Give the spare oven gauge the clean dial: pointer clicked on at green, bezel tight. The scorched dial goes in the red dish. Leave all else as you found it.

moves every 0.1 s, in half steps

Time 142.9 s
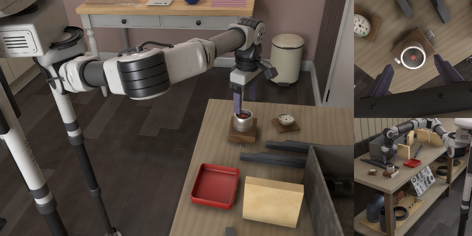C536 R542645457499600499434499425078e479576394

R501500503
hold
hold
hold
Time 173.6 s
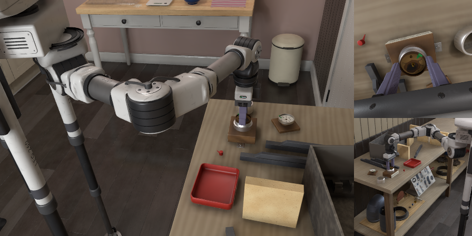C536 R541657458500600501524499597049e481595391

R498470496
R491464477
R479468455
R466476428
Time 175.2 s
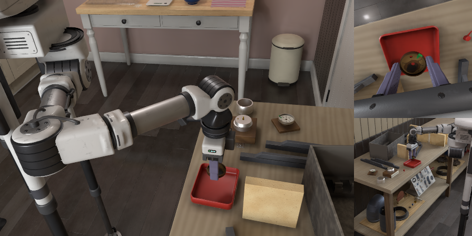C536 R515655402500600501524499597049e432595365

R498508499
R500504500
hold
hold
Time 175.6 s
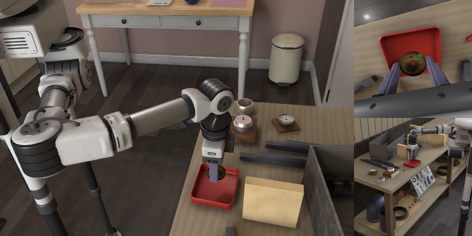C536 R514657401500600501524499597049e432596365

hold
R500514500
R497528501
R497538501
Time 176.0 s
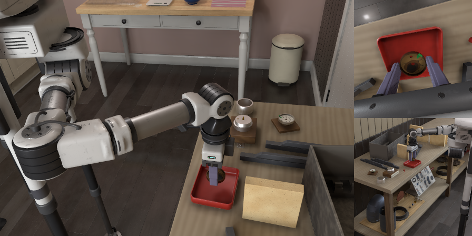C536 R514660401500600501524499597049e432597365

R498540499
R500536500
R500530500
R500524500
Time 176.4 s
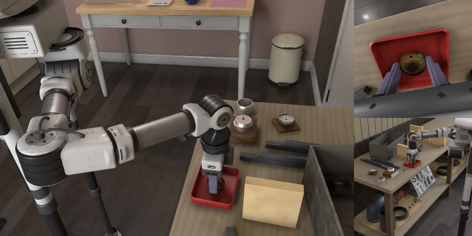C536 R514667401500600501524499597049e432601365

R501520498
R500514500
R500508500
R500504500
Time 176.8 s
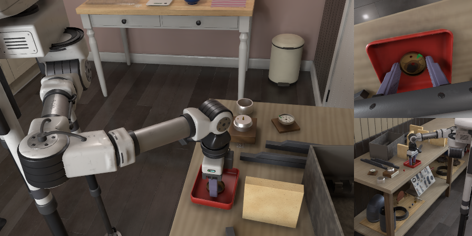C536 R514670401500600501524499597049e432603365

hold
hold
R500502500500500500511
hold
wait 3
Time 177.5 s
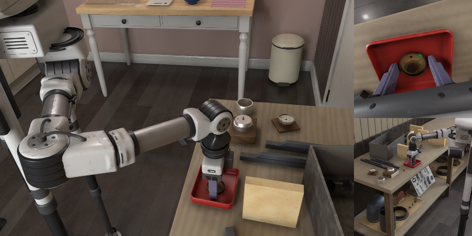C536 R514670401500600501524499597060e432603365

hold
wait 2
R500492500
R500482500
R500470500e502490501
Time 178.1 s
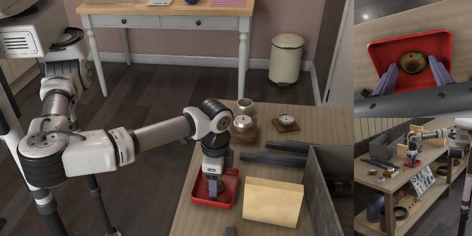C536 R514669401500600501524499597060e432602365

R502460501500500500503e502486501
R506446506500496500500e508476503
R513434513500494500500e520470506
R533432534500492500500
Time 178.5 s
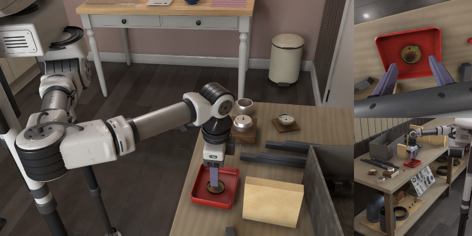C536 R515658402500600501522499598060e433597365

R553442554500490500503
R568462568500488500500
R574482577500488500500
R575494578500490500500
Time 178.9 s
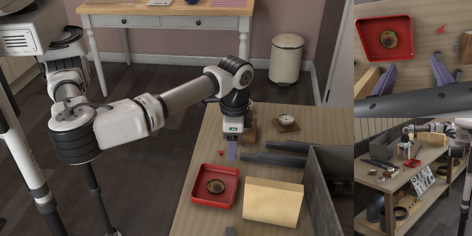C536 R528649415500600501514499599063e450593371

R577500579500490500500
R577500579500488500500
R577500579500488500500
R575500578501490498500
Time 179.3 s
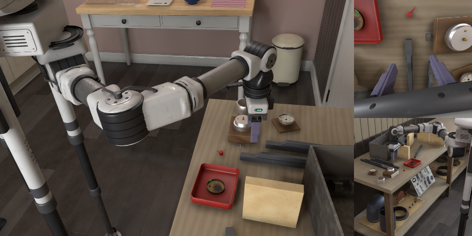C536 R545649432499600501506499600063e471592382

R575500578501490498500
R575500578501488498500
R577500579498488499500
R577504579498490499500
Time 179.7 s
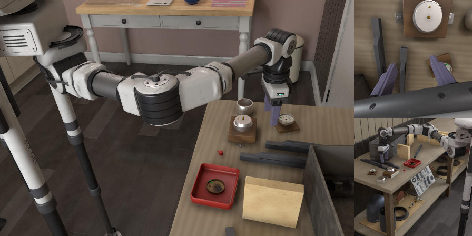C536 R561649448499600501498499600063e487593398

R575508575499490497500
R566522567501488498500
R555534555501488498500
R534538532500490500500
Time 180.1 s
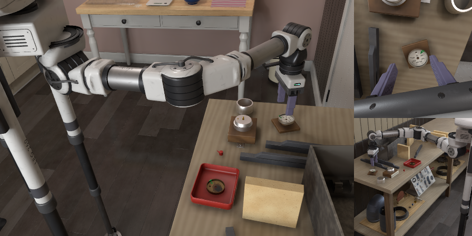C536 R575653463499600501490499599063e499596416

R516530513498492499500
R504516501499494497500
R501508498
hold
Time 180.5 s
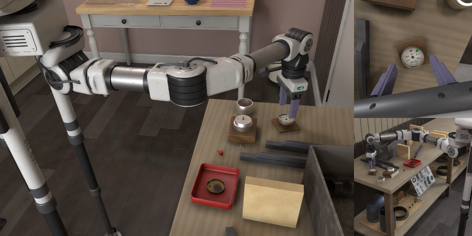C536 R577657464500600501486499599063e500598418

hold
hold
R500510500
R501520498
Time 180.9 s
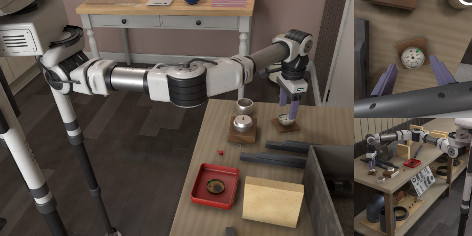C536 R577659464500600501486499599063e500598418

R501528498
R503528499
R500524500
R500518500
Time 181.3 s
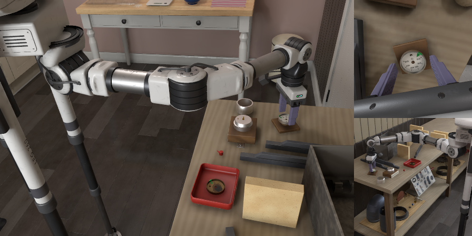C536 R578664464500600501486499599063e500601418

R500512500
R500506500
R500502500
hold
R500500500500500500479
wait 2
